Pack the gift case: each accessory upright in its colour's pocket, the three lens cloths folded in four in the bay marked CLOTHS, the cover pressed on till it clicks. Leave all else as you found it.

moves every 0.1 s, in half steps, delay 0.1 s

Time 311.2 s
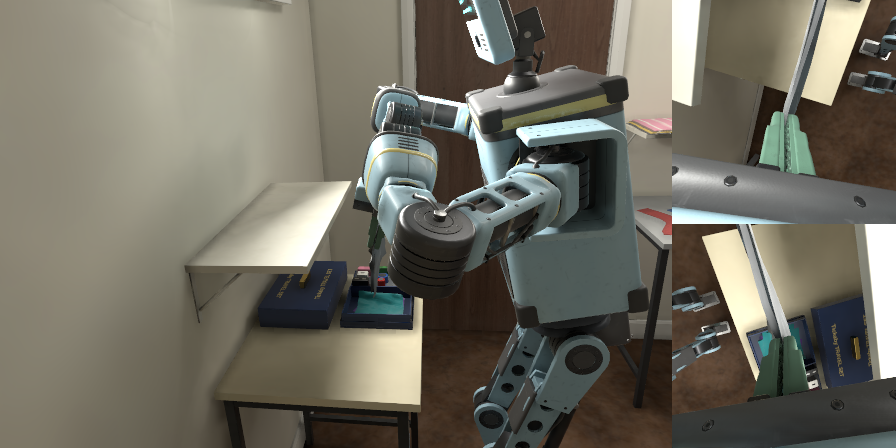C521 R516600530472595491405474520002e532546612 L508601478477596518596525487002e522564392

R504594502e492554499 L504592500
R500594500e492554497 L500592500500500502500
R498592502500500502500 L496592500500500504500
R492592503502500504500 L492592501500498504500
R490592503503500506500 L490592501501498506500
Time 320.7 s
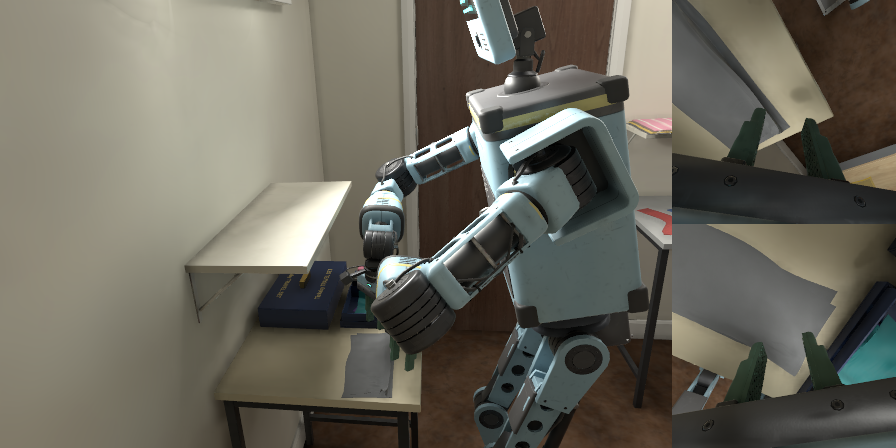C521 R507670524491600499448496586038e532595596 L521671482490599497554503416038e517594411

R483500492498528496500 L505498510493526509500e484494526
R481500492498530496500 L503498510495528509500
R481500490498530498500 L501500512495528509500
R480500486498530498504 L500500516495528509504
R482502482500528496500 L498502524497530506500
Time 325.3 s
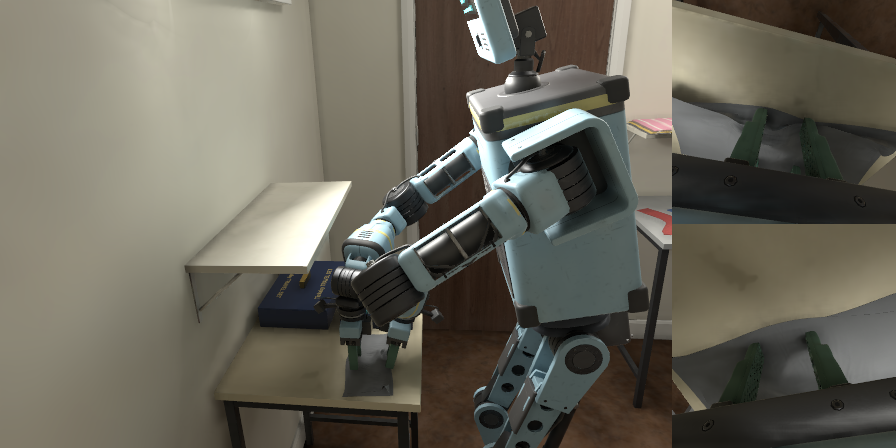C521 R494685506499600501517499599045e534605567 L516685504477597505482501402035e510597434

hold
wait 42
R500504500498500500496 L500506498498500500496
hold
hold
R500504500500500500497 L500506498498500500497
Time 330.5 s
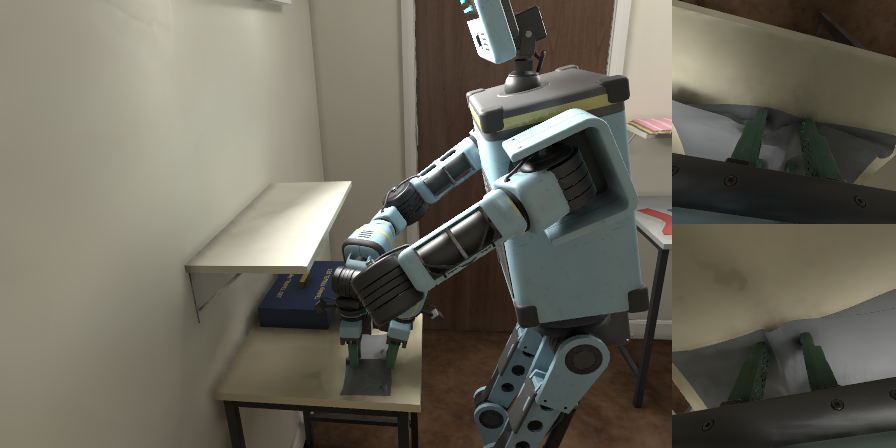C521 R494685506500600501517500599034e534605566 L516685504476597504483500401034e510597434

hold
R500504500498500500496 L500506496500500500496
hold
R500504500500500500500
hold
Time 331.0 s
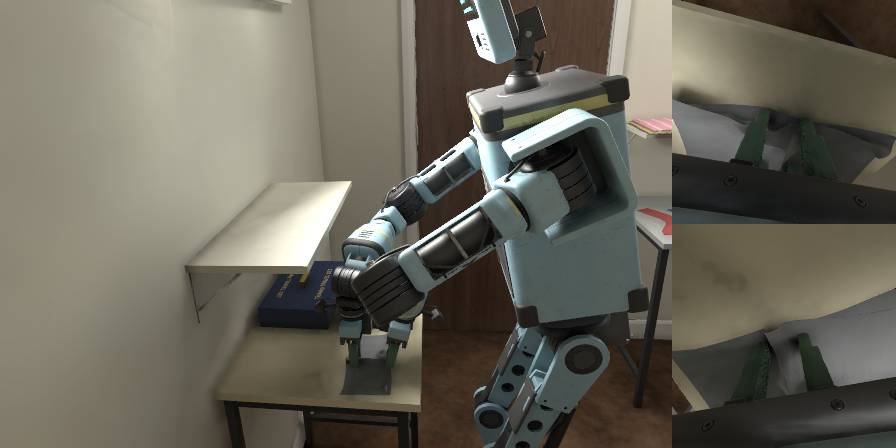C521 R494685506499600500516500599030e534605567 L516685504476597505483501402030e510597434

hold
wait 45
R500504500500500500496 L500506496498500500496
hold
R500504500500500500497 L500506498498500500497
hold
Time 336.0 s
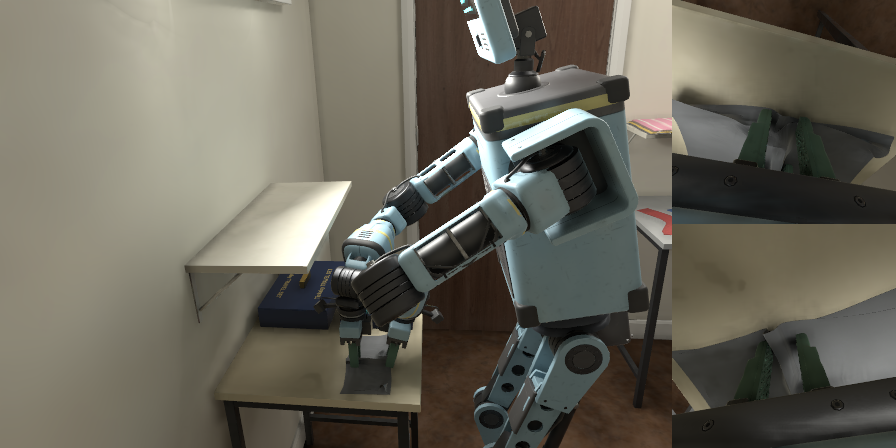C521 R494685506499600500516500599026e534605567 L516685504476597505483501402027e510597434

hold
R500504500500500498496 L500506496498500498496
hold
hold
hold
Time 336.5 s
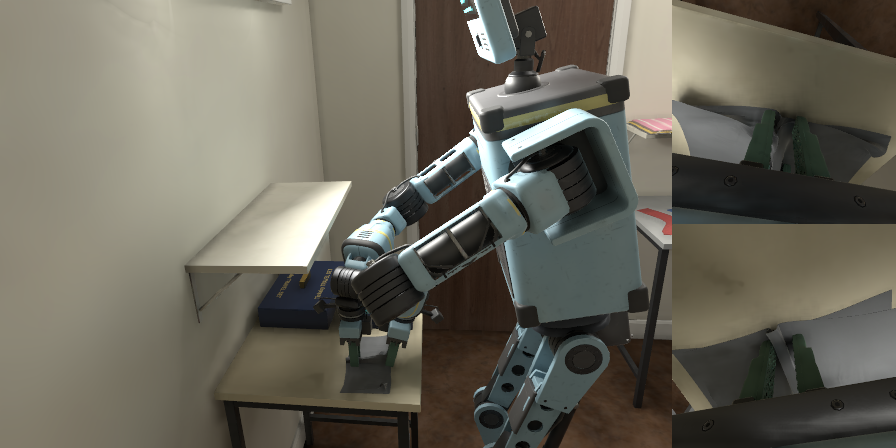C521 R493685506500600500516500599019e534605566 L516685504477597504483500402020e510597434

R500504500500500500496 L500506498498500500496
hold
R500504500498500500497 L500506496500500500497
hold
R500504500500500500500
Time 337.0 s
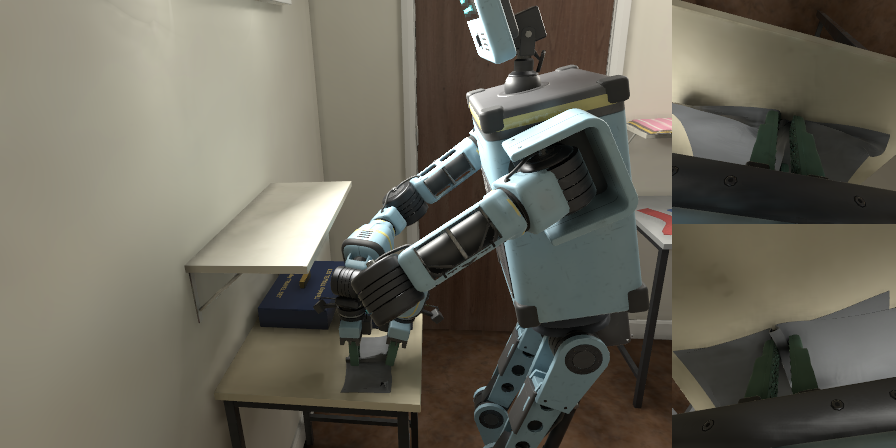C521 R493685506499600500516500599013e534605567 L515685504476597505483500402014e510597434

hold
R500504502500500500497 L500506498498500500496
R500504502500500500506
R500504500500500500506 L500506498500500500497
hold
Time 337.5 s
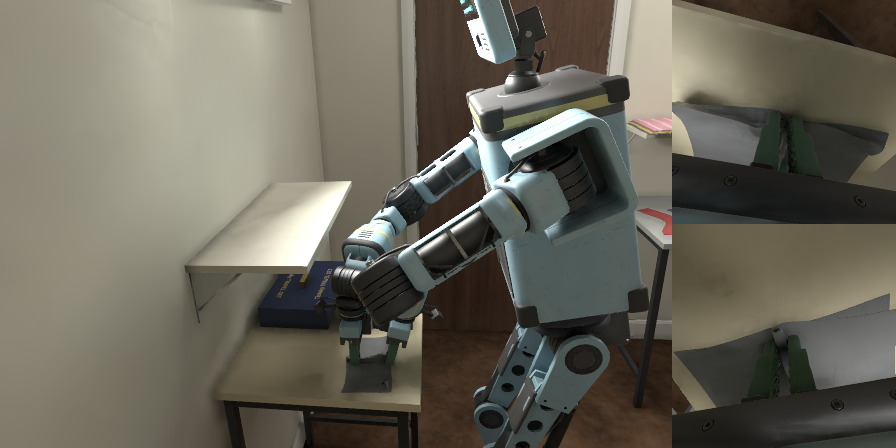C521 R493685506499600500516500599010e534605567 L515685504476597505482500402004e510597434

R500504502500500500506 L500506496498500498497
hold
hold
L502506498500500500500
hold
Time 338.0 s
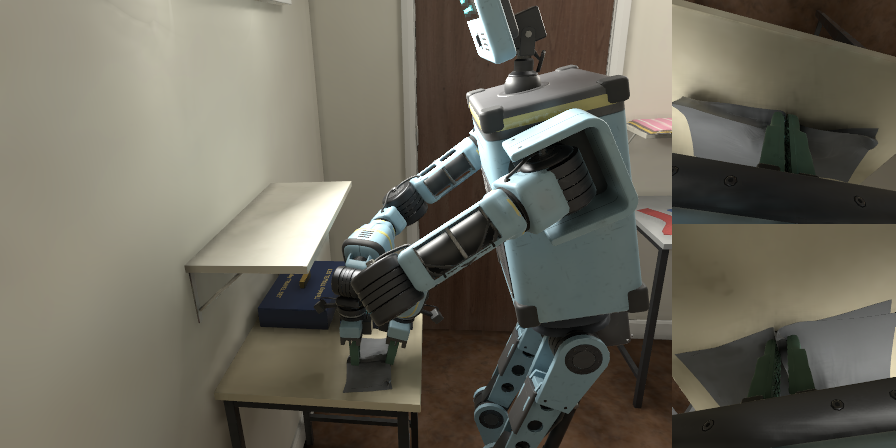C521 R494685506499600500516500599009e534605567 L515685504476597504482500402002e510597434

L500506498500500498506
hold
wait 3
R500500502 L502502498
R500498502 L502500498500500500500
R498490500 L502492498500500502500
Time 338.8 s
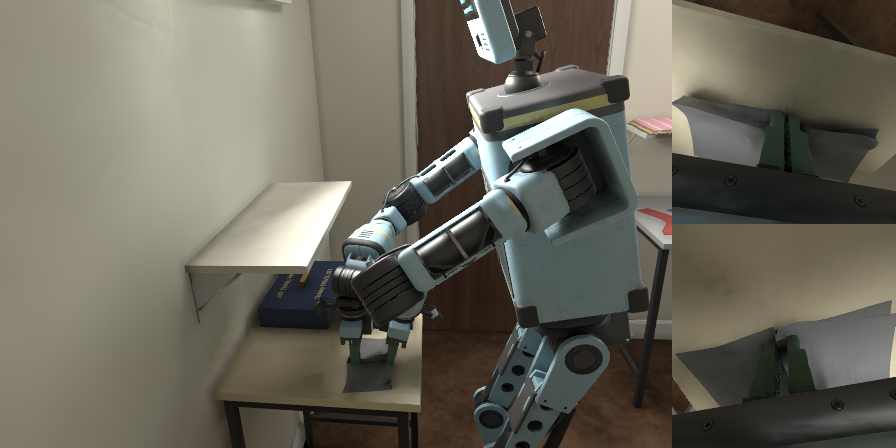C521 R494685506499600500516500599009e534605567 L515685504476597504482500402003e510597434

R500482500500500502500 L502484500500500504500
R502476500502500504500 L502478500500500504500
R502472502503500506500 L502472500500500504500
R500466500501500506506 L502466502501500506500
R502462502501500506500 L502460502503500506500
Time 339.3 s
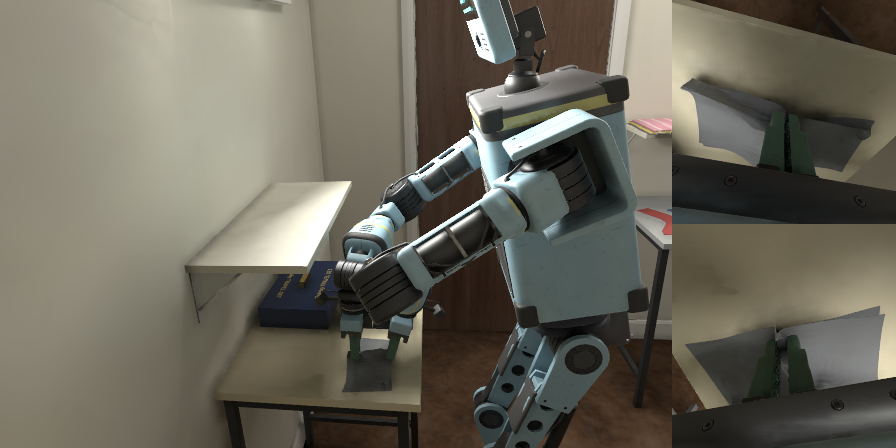C521 R494678506495600501516500599009e532602571 L516679503473596505482500402003e509595433

R505458506503500506500 L504458504505500506500
R505456508505500508500 L505458506505502506500
R505456510505500508500 L507456509507502507500
R507456513505500508500 L507456511509502507500
R507458513505502506500 L507458511509502505500
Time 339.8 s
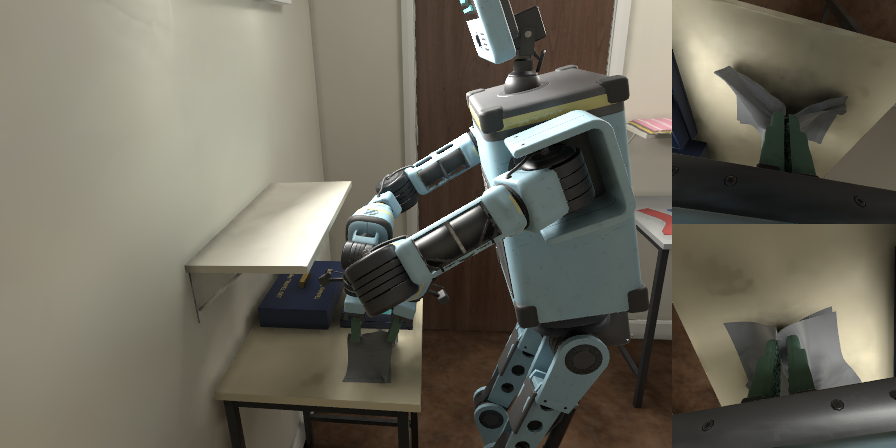C521 R495668508489599503516499599009e530598576 L517668505468594509481503402003e508591432

R505462514505502506500 L507460511508504503500
R505468512505500506500 L507466509506504503500
R505470510505500506500 L507470509504502504500
R503476508 L505476508504502504500
R503482506502500502500 L505482506504502504500
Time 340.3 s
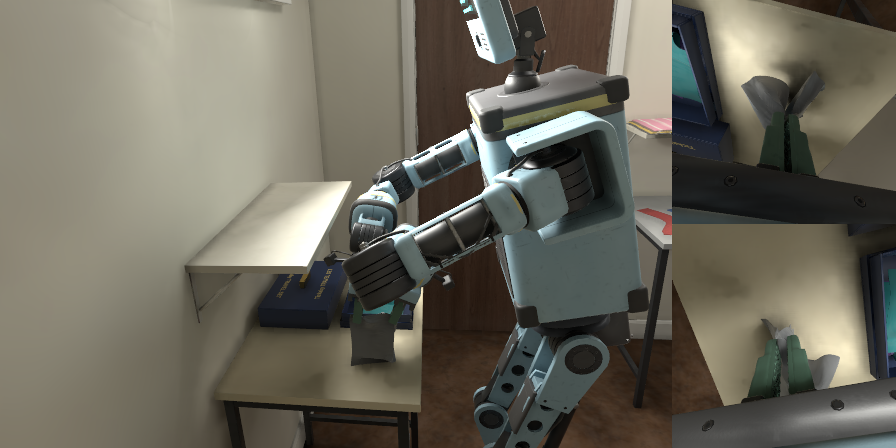C521 R497656511483598507517496598009e528593581 L519657508464592517478509403003e507587431

R500488504502500502500 L502488504
R500494502 L502494502
R500498500500500502500
R500500500 L500500500502500500500
hold
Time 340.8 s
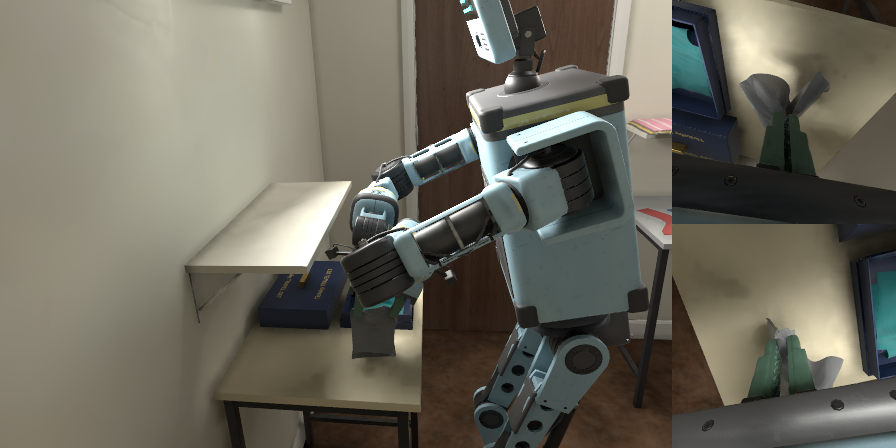C521 R497654512481598508517495598009e528592581 L519655509463591519478511403003e507587431

hold
L502500500
hold
hold
hold
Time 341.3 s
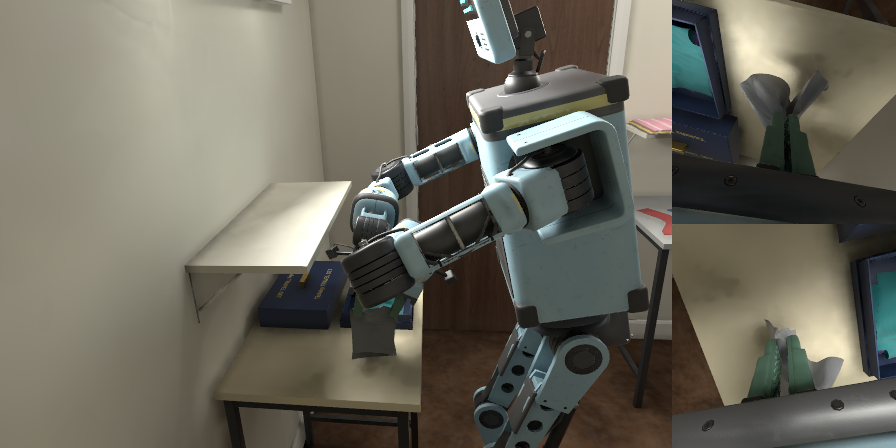C521 R497654512481598508517495598009e528592581 L519655509463591519478511403003e507587430

hold
hold
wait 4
R498502502 L500502500
R498506504 L500504502
R501510506498500498500e499498508 L501508506
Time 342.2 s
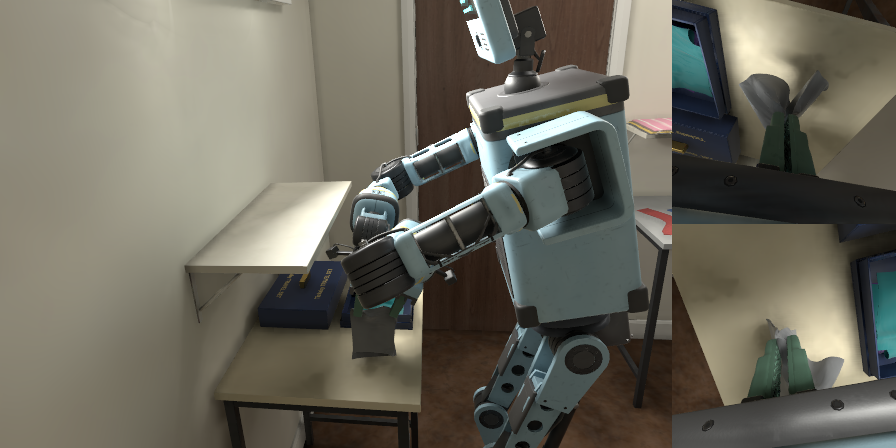C521 R497654512481598508517495598009e528593581 L519655509463591519478511403003e507587431

R501514510 L501514510500500498500
R499518514498500498500 L501520514
R500524516496500496500 L502522516500500498500
R502528520496500496500 L502526520500500498500
R502526524496498496500 L502526524500500496500
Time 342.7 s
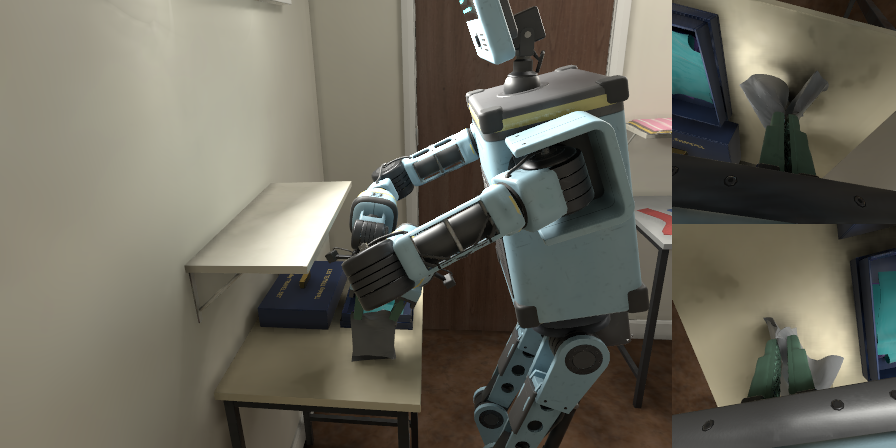C521 R497659516484599505517497598009e529594586 L519660512464591519478511403003e507591435

R503524530496498498500 L505522528
R503518532494500499500 L505516532
R504510536 L506510536502500498500
R504504538 L506504538502502498500
R504502538498500500500 L506500538
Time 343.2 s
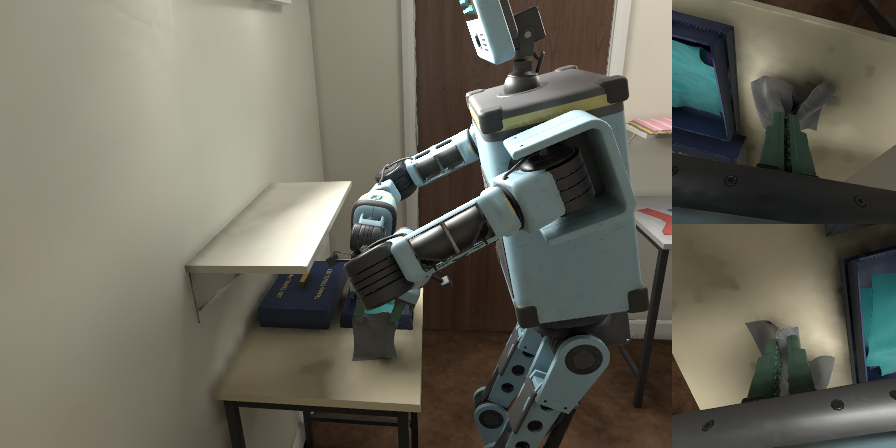C521 R498664524486599501516501599009e532596596 L520665521466592519478512403003e507594443

R506500540 L506500540502500500500
R506500540498500498500 L506500540502500500500
R504500538 L506500538502502498500
R504502538498500500500 L506500538
R506502538 L506500538502500500500
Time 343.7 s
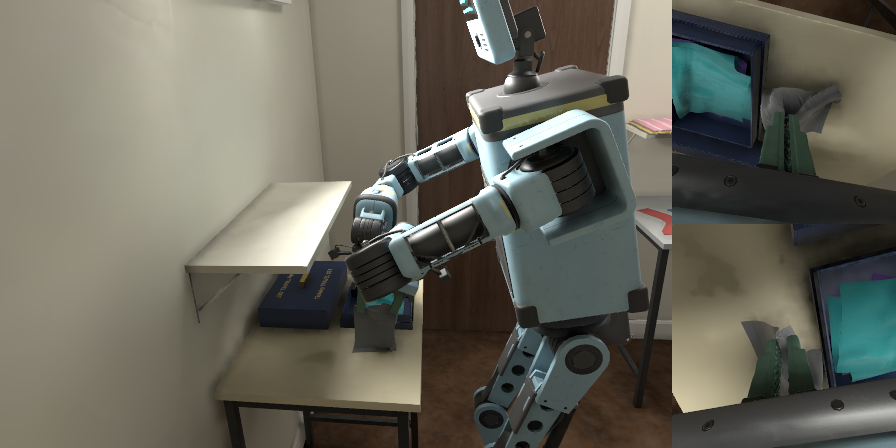C521 R499664535486599499516503599009e536595606 L522665532467592520477513404003e508596453

R506500540 L506500538502500500500
R504500540498500500500 L506500538
R504502540 L506500540502502500500
R506502540498500498500 L506500538502502498500
R506502538 L506502538502500498500
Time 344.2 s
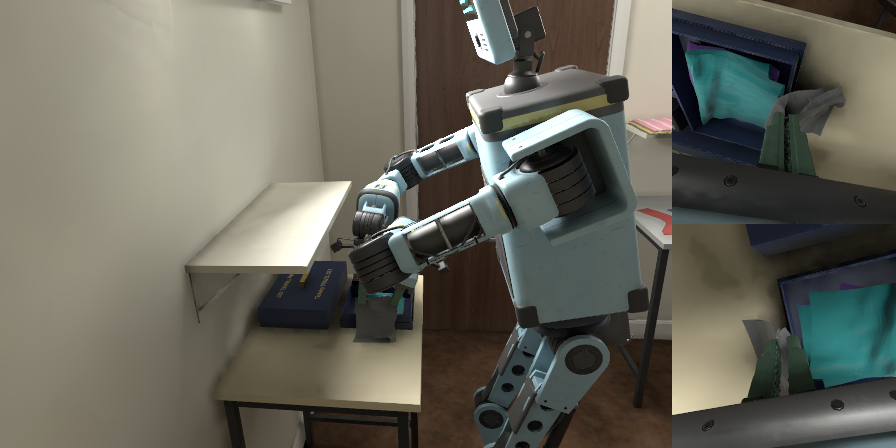C521 R501664546486599498516504599009e541594616 L523665542468592522477515404003e510597462

R504504536496498500500 L506504538502500500500
R504506538e521490532 L506504538
R506504538496500500500e519488530 L506504536
R503504532 L505504530502500498500
R503506528498500498500 L507504525
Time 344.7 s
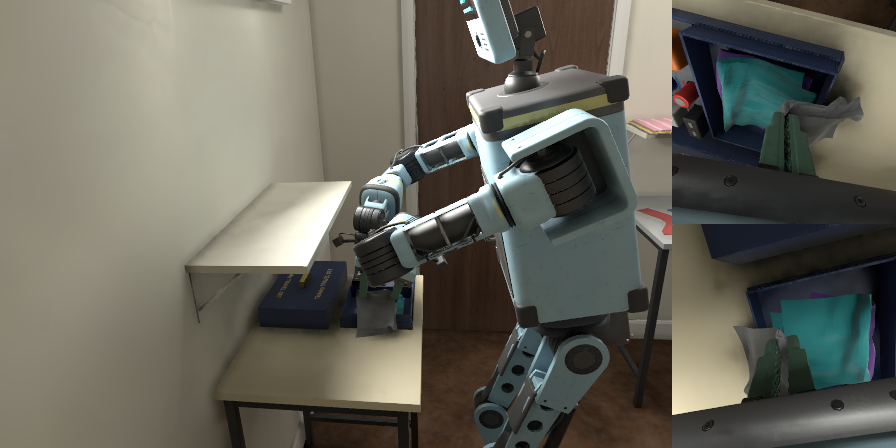C521 R502665555486599495515507599009e546592623 L524666551468592523477516404003e512598469

R502504524498500500500 L504502524
R502504522498500500500 L502504522
R502506520498500500500 L504504520
R502504520498500500500 L504504520
R502504520496500500500 L504506520500500498500
